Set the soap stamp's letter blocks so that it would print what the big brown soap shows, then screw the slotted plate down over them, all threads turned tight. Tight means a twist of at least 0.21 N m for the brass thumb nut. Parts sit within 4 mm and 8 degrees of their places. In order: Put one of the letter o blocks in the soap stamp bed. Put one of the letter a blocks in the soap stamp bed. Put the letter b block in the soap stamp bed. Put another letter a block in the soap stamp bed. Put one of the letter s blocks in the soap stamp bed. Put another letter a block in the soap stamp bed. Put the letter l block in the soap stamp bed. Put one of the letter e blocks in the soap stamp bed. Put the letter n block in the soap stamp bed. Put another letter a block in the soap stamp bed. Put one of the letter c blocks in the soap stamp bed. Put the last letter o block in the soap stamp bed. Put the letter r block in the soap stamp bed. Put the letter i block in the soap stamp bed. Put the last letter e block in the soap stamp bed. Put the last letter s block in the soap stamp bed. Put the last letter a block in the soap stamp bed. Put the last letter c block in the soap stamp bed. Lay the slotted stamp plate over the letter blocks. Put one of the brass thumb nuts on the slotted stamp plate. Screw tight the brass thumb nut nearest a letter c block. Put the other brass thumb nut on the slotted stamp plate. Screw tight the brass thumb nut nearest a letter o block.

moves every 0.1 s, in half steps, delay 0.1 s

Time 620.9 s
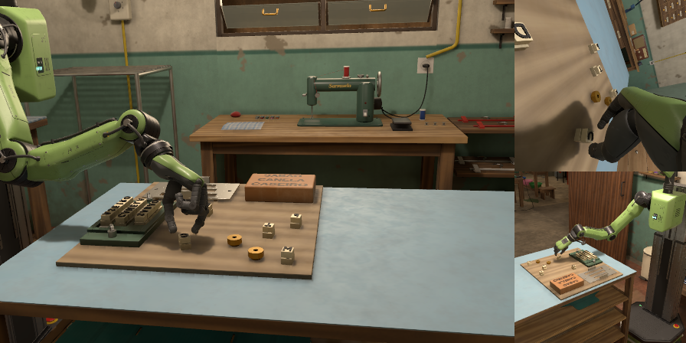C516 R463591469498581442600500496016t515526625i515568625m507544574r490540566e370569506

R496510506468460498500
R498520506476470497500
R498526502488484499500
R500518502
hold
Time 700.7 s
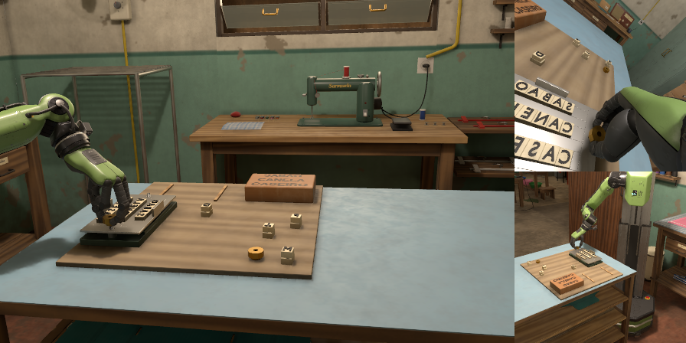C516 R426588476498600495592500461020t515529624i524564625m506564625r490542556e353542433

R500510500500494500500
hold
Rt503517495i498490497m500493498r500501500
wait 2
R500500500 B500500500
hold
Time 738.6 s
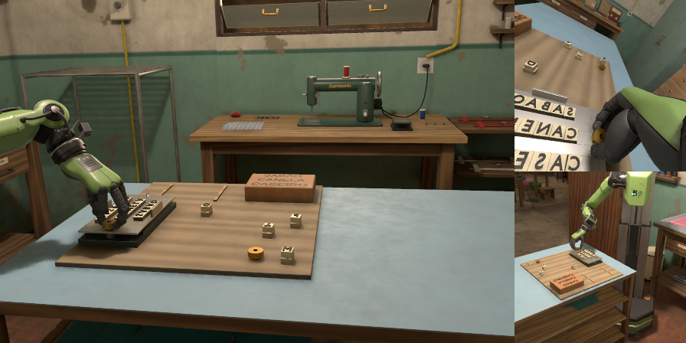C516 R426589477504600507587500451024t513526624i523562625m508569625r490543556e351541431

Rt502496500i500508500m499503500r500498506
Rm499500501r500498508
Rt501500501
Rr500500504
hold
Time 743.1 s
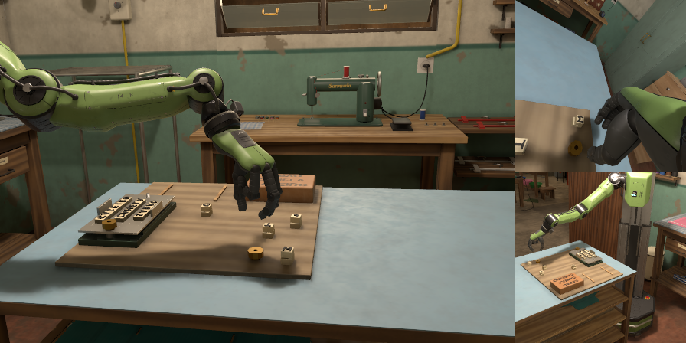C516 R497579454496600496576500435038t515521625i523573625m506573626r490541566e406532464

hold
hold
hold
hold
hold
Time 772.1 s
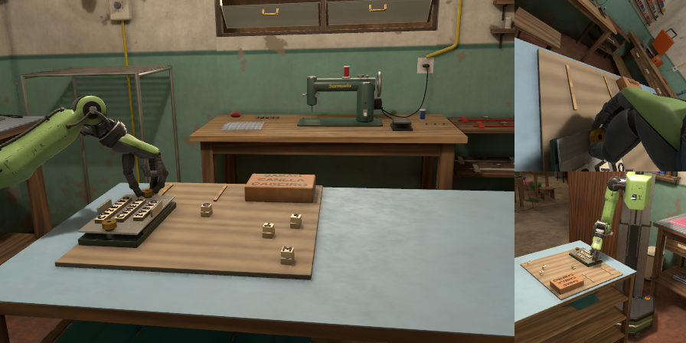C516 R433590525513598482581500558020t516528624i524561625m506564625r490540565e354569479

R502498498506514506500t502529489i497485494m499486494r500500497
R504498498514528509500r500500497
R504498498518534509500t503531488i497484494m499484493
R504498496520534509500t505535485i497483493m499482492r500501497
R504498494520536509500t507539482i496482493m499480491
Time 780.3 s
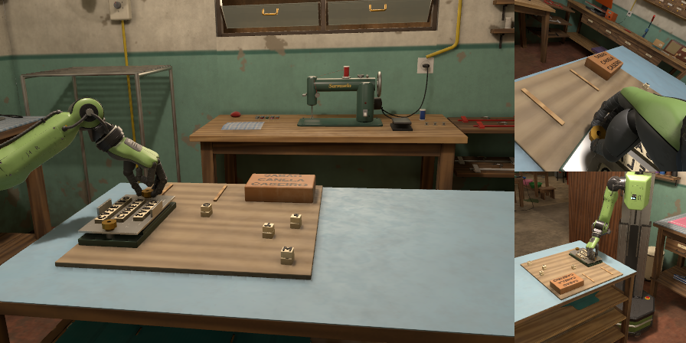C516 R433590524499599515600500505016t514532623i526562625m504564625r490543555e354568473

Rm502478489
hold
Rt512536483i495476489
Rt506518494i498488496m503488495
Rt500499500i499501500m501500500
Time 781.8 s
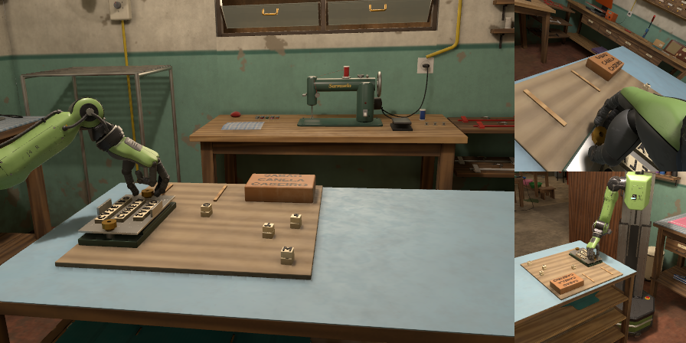C516 R433590525499599516600500505034t514522624i524571625m505571625r490540565e354568474

hold
R500498500492490498500
R502498502480474497500
R500498506474462495500
R498500506472456493500
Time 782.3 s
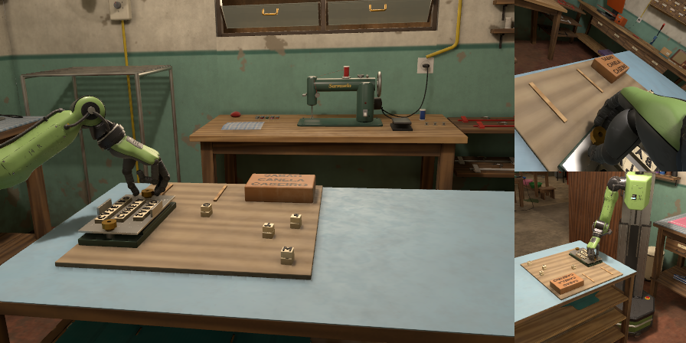C516 R433589525499600504598500521033t515523624i524571625m506571625r490540566e355568476

R496500506472454491500
R494500506473456489500
R496500504482468491500
R498500502492484494500
hold
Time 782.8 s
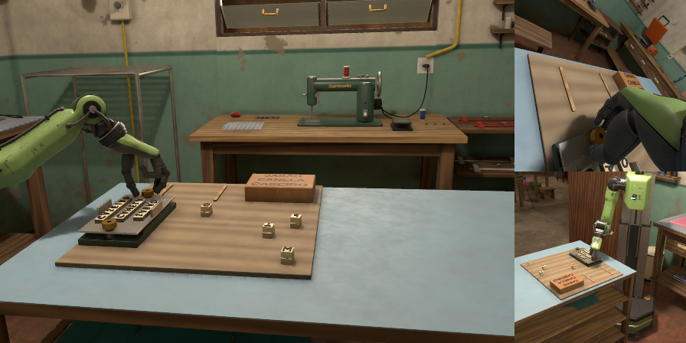C516 R433589525509599486586500551033t515523624i524571625m506571625r490540566e354569479

hold
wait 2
R500500500500502502500t500504500i500496500m500496500
R502500500
Rt500504500i500496500m500496500
Rt500504500i500496500m500496500
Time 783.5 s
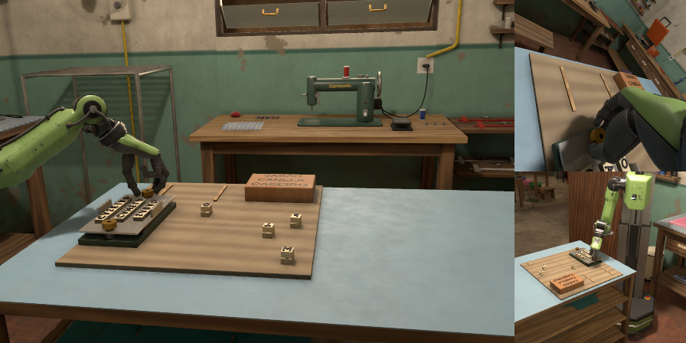C516 R433590525508599486586500551026t515527624i524567625m506567625r490540566e354569479

Ri500496500m500496500
Rt500499500i500496500m500501500
Ri500496500
Rt500501500i499500500m500499500
Rt501516496i499494498m500492497r500500499
Rt502526491i498489496m500487495r500500497
Rt502522493m500489496
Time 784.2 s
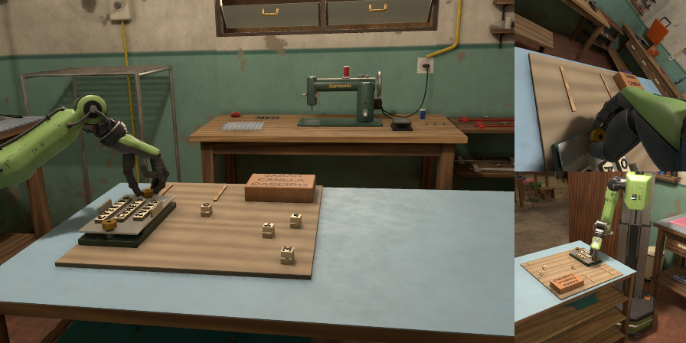C516 R433590525508599486586500551020t516529624i524563625m506566625r490540565e354569479

Rt502524491i498488496m499487495r500500497
R500498500502502500500t502528489i498486495m499485494r500500497
R502498500506512504500
R504498498514524507500t502531487i497485494m500484493r500500497
R504498496518532509500t503533486i497484494m499482493
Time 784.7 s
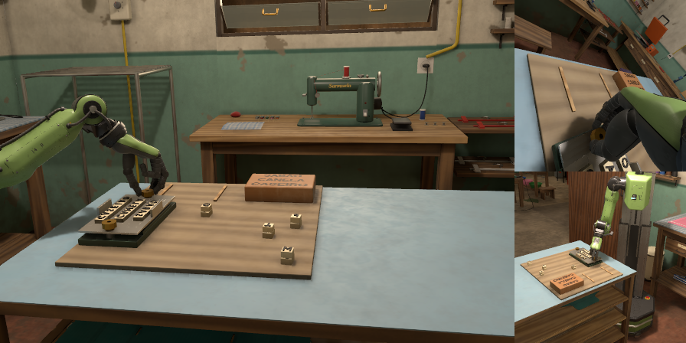C516 R433590525505599489589500545018t515530624i524561625m506565625r490540561e355569478

R504498496518532507500t504536484i497483494m499481492r500501497
R504498494518532505500t506539481i496482493m499479491
R504500492520534505500t508541480m499478490r500501498
R502500492522534505500r500501498
R502500490520532503500t511541479
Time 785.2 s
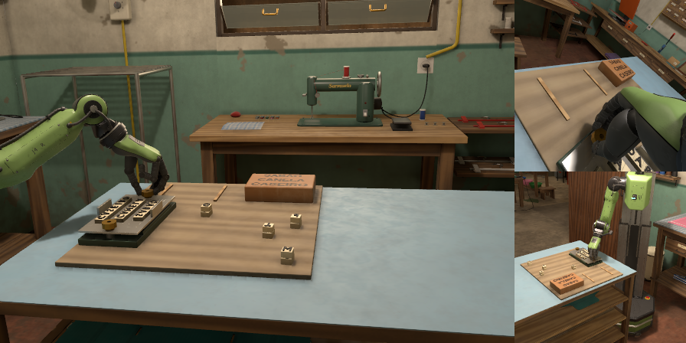C516 R433589526499600507598500518017t510530624i523559625m505565625r490542557e355568476

R501500488514520501500
R502500490t515541479r500501500
hold
hold
R500500498500500500500
hold
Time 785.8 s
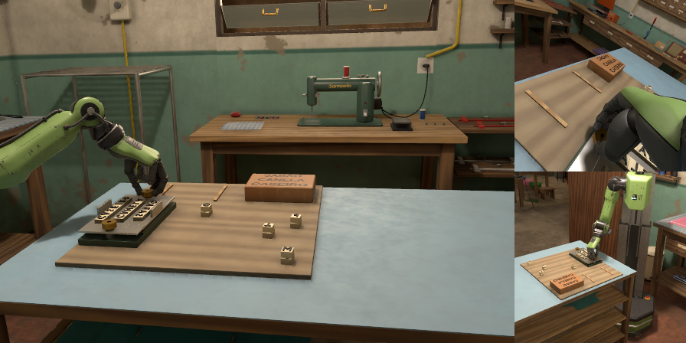C516 R433589526499599515600500507016t508531623i522558625m503566625r490543556e354568475

Rt516540479m502476488
hold
R500500500500500500500
hold
hold
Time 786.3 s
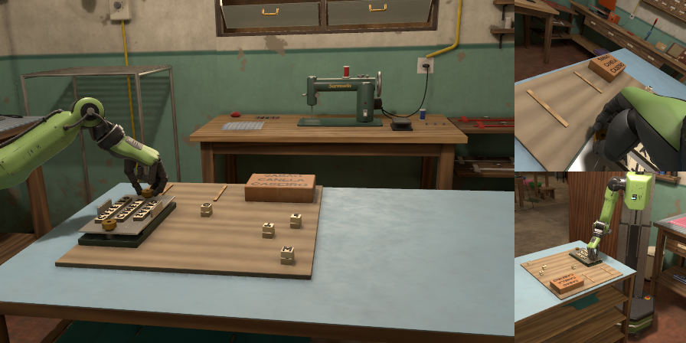C516 R433589526499599515600499509016t511531623i522558624m503567625r490543556e353568475

hold
Rt510529488i499488495m502482492
Rt503509498i500497499m501494499
Rt500499500i500501500m500501500
Rt500498500i499503500m499502500
Rt501497500i499503500m499503500
Rt501496500i500505500m499504500
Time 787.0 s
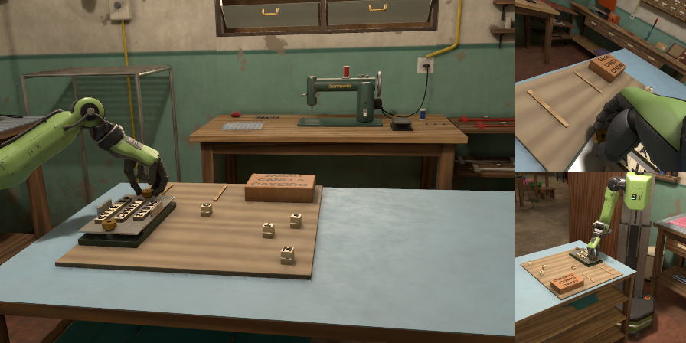C516 R433589526499599515600499508022t510528624i522561625m502569625r490543556e354568475

Rt503493500i501510500m501506500r500498505
Rt503495501m503503500r500499505
Ri501505501m503499500r500499505
Rt502500501m502497500r500499505
Rt501501500m501497500r500499505
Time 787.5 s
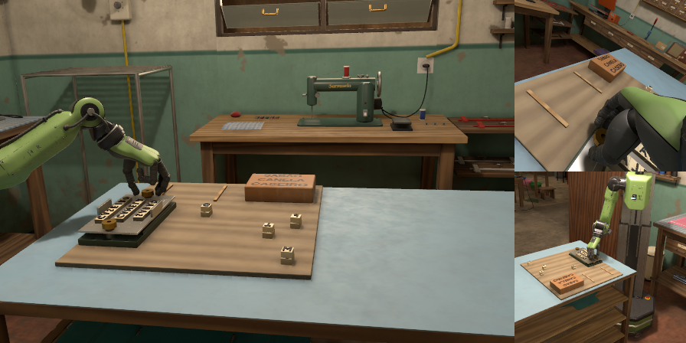C516 R433589526499599515600500508035t514522625i523571626m505572625r490541562e354568475

Rm501499500
hold
hold
R502494496500502500500t501498500i500502500m500502500
R502486492498504502500
R502478494
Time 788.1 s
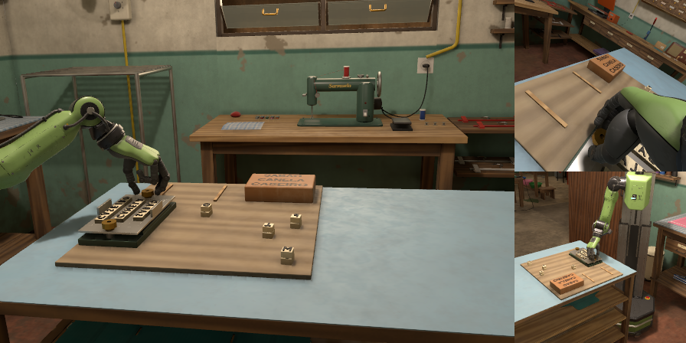C516 R433588525499599514600500506036t515521625i523572626m506572626r490541566e355568474

R500470498498502500500
R496460500
R488454503498496500500
R462460510490478498500
R435468515484460499500
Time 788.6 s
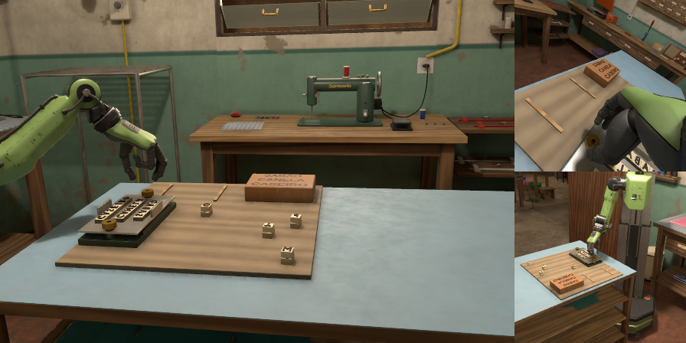C516 R430578526499599511599500512037t515521625i523572626m506573626r490541566e357568477

R421478518482452497500
R423484518482450495500
R437490515486456495500
R453492512490466496500
R474496507494480498500
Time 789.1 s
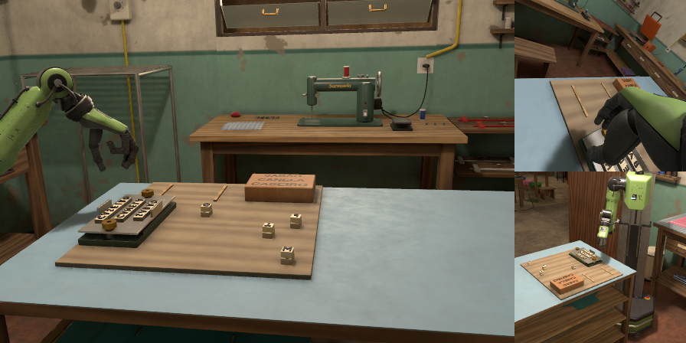C516 R413574529502600497587500550037t515521625i523572626m506573626r490541566e344570484

R490500502
hold
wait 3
R500500502
R500500502
hold
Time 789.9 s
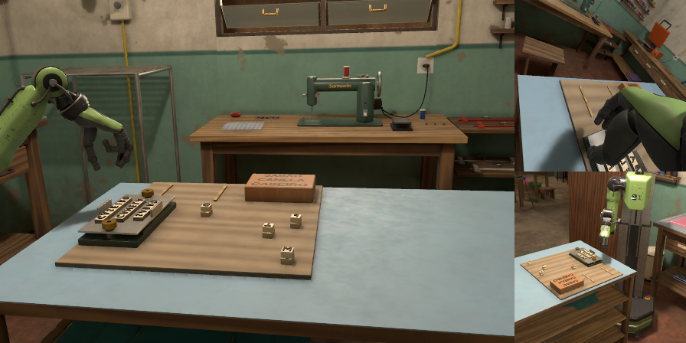C516 R411574529502600496585501552037t515521625i523572626m506573626r490541566e343570485

hold
hold
hold
hold
hold
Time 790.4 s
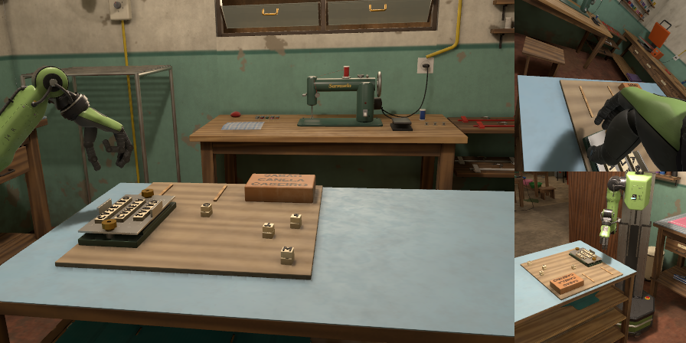C516 R411574529502600496585501552037t515521625i523572626m506573626r490541566e343570485

hold
hold
hold
hold
hold
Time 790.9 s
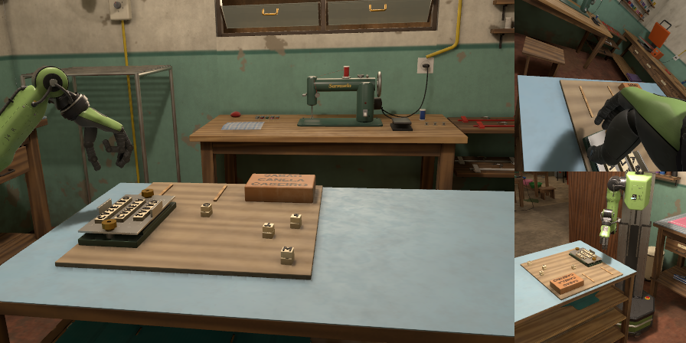C516 R411574529502600496585501552037t515521625i523572626m506573626r490541566e343570485

done
